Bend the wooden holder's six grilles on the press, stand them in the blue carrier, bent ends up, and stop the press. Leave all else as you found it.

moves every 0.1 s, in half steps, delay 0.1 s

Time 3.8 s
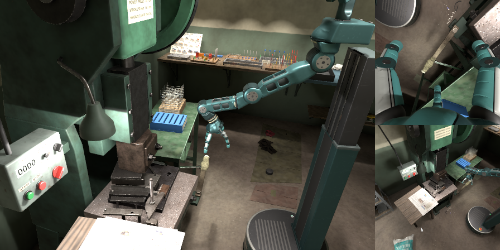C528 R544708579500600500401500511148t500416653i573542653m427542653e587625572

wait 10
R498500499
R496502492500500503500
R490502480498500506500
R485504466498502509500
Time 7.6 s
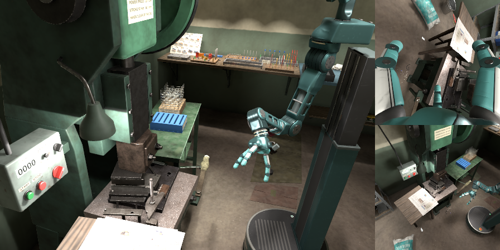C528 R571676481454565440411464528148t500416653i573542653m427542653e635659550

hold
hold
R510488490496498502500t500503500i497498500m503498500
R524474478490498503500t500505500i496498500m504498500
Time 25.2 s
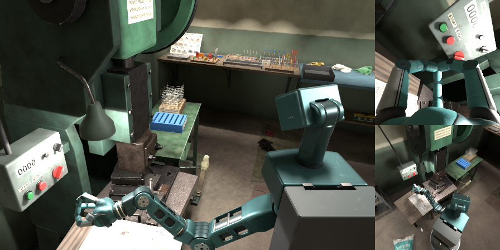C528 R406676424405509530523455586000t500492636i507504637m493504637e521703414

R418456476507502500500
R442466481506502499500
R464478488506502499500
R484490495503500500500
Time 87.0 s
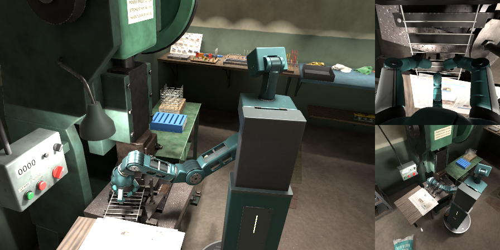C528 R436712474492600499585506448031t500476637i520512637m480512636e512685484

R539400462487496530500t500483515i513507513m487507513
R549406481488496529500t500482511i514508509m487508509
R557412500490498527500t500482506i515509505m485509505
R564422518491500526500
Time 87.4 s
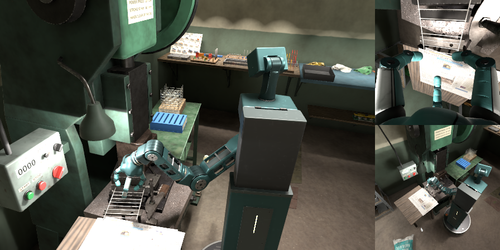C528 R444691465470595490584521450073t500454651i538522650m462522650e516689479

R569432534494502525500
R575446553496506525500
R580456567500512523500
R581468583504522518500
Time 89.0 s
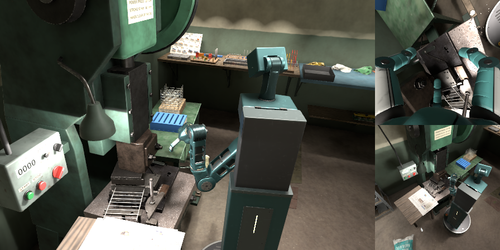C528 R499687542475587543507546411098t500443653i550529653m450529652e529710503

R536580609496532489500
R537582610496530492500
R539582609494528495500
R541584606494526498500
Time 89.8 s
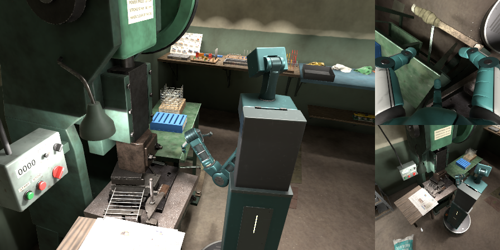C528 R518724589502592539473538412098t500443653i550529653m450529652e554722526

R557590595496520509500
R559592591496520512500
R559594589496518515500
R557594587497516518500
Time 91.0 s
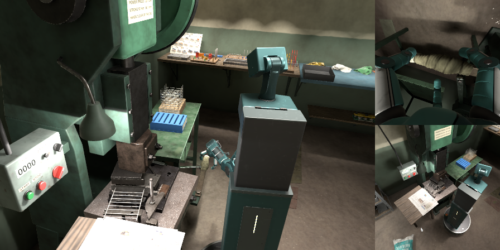C528 R547776633483593531436514424098t500443653i550529653m450529652e570722541

R497498500
hold
hold
hold
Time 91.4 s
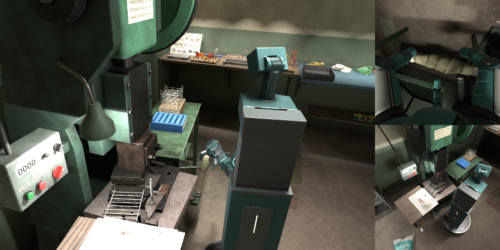C528 R547776634483593531436513424098t500443653i550529653m450529652e570722541

hold
hold
hold
hold
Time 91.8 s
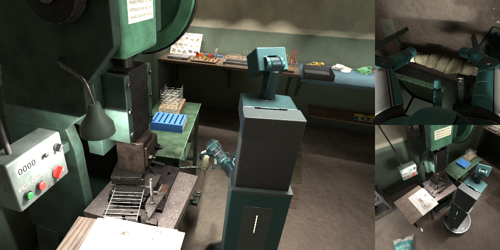C528 R546775634483593531436514424098t500443653i550529653m450529652e570722541

hold
hold
hold
hold
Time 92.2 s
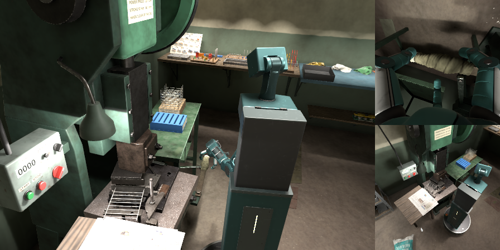C528 R546775634483593531436514424098t500443653i550529653m450529652e570721541

hold
hold
R499504502
R498516506
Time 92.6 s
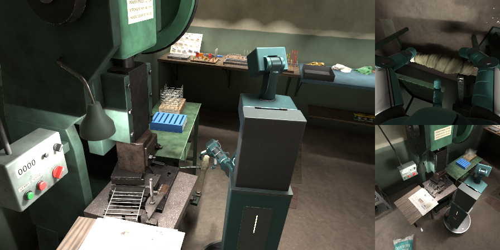C528 R546775634483593531436514424098t500443653i550529653m450529652e570721541

R494532511
R492552517
R496562519
R519548512
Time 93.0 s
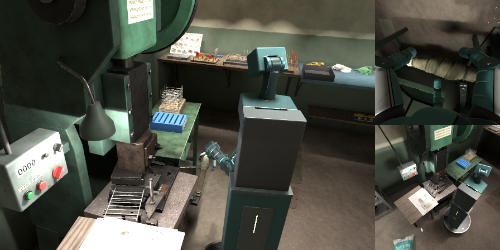C528 R545782636483593531436513424098t500443653i550529653m450529652e568720544

R547526500
R568512489
R585504483m509495501
R593502479m518490502
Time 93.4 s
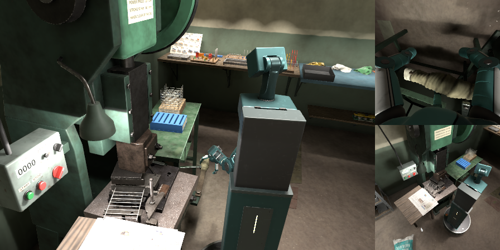C528 R552789637482593532436513424110t500443653i550529653m436537651e571720545

R588500479m523487503
R566500482500500500500m528484503
R536500489m533481502
R491500498m536479501
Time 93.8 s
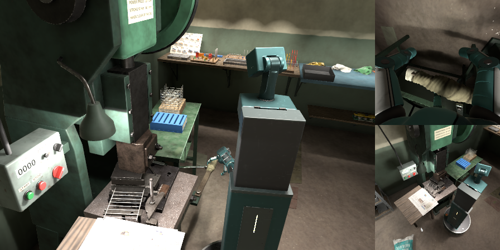C528 R565789635483593532436514424113t500443653i550529653m431540649e577723540

R451500506m539477500
R424500511m539477499
R421496509m537479497
R445470497m533481496
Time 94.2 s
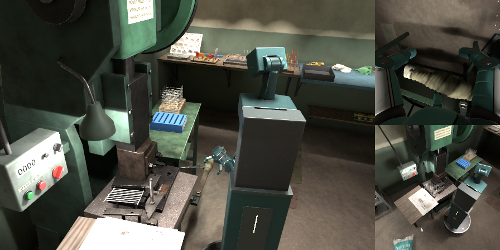C528 R554789637482593533436514425103t500443653i550529653m445532651e572720544

R478444483
R500434477
R515444474m517490496
R512472481m510494498
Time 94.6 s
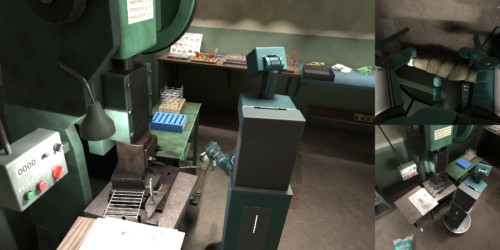C528 R546779636483593533436514425088t500442653i550529653m463521651e569721543

Rm490506503
Rm479512504
Rm479512503
hold
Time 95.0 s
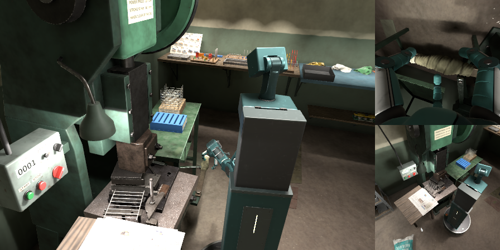C528 R547776634483593532436514425088t500442653i550529653m464521652e570722540

hold
R502498501
hold
Rm499501500
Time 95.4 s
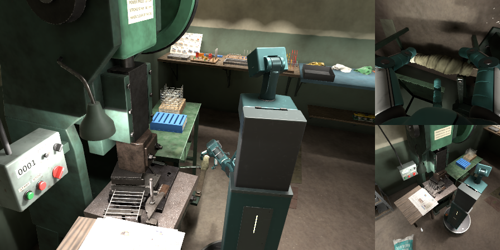C528 R547775633482593532436514424098t500442653i550529653m451528653e570722540

hold
hold
hold
hold
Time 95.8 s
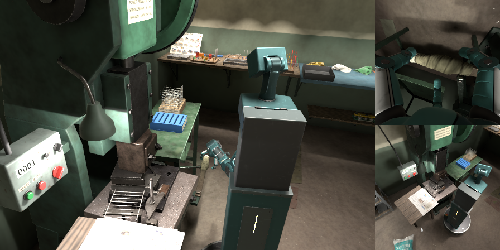C528 R547775634482593532436514425098t500442653i550529653m450529653e570722540

hold
hold
hold
hold
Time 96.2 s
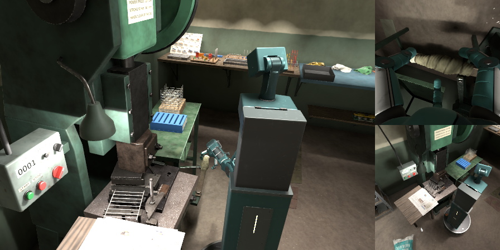C528 R547775634482593532436514424098t500442653i550529653m450529653e570722540

hold
hold
R490482490501498496500t500503500i497498500m502499500
R478460476500494490500t500509500i492496500m507496500
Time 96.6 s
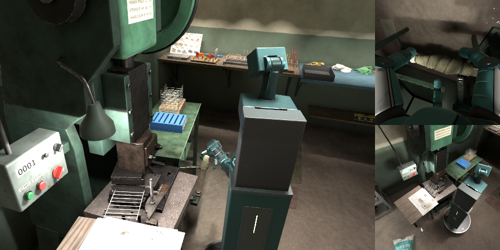C528 R547775634482593532436514425098t500442653i550529653m450529653e570722540

R460436457502488484500t500511500i490494500m510494500
R446414442503484480500t500511498i490494497m510494499
R438404429504482478500t500511492i490494492m510494493
R437404421503480480500t500511488i490494487m511494487
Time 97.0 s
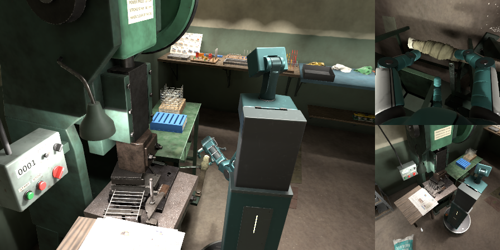C528 R540762625490594532444522420077t500454652i540523652m459524653e567723536

R438406416503480482500t500512487i489494488m510494486
R439406412505480486500t500511492i490494492m509495491
R439406407507478488500t500507496i491495497m509495496
R442408404506476489500i492495498m508495498
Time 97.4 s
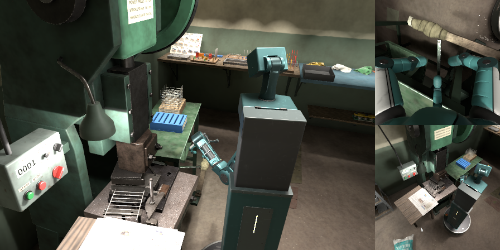C528 R526741607498593535460532414045t500469638i526515638m473516638e561724530

R446410402504476491500t500502499i490494499m510494499
R448412399505476494500t500503499i495497499m505497499
R451414396505474496500t500506500i496497500m505497500
R455416394506472499500t500507500m503498500
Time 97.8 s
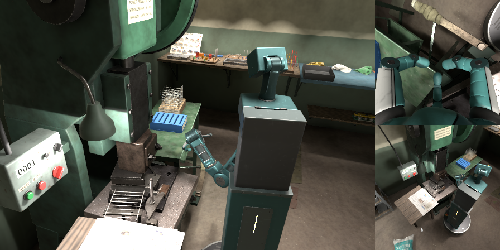C528 R514722586497592540477538410027t500474636i516509636m483510636e553722524

R457416393506470502500t500504500i498499500
R460418390505470504500t500504500
R461420388504468505500t500504500
R459422387502466507500t500501499i497498499m503498499
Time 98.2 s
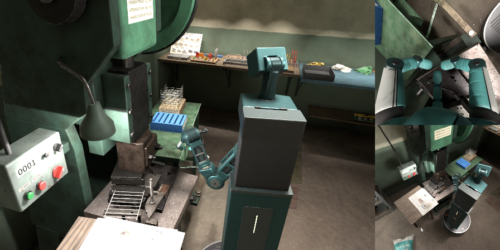C528 R505704563487589543497543410019t500480636i514508636m486508636e541718516

R461424386503464510500t500501500i499500500m501500500
R459426384502462511500t500501499i498499499m502499499
R459428384500460513500t500502501i501501501m499501501
R457432383499460514500
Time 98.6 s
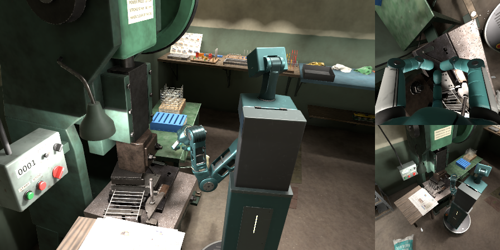C528 R495687538470587540517546413014t500483636i513507636m487507636e529710501

R453438385495456516500
R451446386495452516500
R443456385492450514500
R438470386490450510500
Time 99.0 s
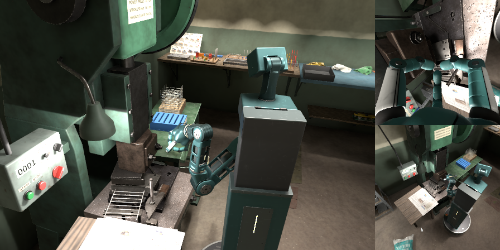C528 R485673512449583525540548422015t500484637i513508637m486508637e523700485

R431490389488452503500
R429510392486458495500
R424528401486468485500
R421542411490476480500
